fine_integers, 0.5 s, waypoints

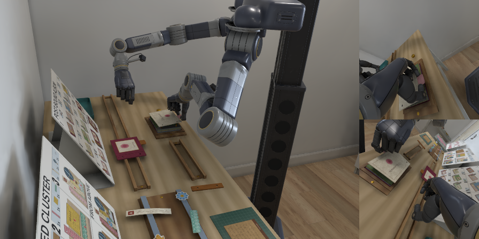R 525 54 92, 5 3 -100, -55 84 0, 20, tips 16 23 106, 17 72 107, 6 44 74, -10 40 66, -21 39 59. L 304 49 46, 9 -2 -100, -55 83 -6, 15, tips 16 -25 108, 18 -64 110, 6 -45 63, -10 -43 56, -22 -42 51. Base. Camera 134 1258 639, 12 -89 -44, -99 -16 4
52494,5437,9183,-8844,29602,193,1988,1630,2282,10636,1666,7185,10739,632,4355,7426,-989,3981,6610,-2124,3920,5912,30374,4858,4628,-8844,29299,-614,1516,1643,-2461,10779,1817,-6417,11005,617,-4537,6260,-978,-4288,5566,-2180,-4201,5060,0,0,0

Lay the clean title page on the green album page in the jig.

52508,5426,9171,-8844,29602,193,1937,1624,2278,10635,1631,7185,10730,633,4354,7382,-993,3983,6567,-2119,3864,5954,30415,4715,4554,-8842,29299,-611,58,1567,-3162,10206,2050,-4895,10108,619,-4460,6312,-991,-4226,5590,-2117,-4120,5097,-4,-7,-4
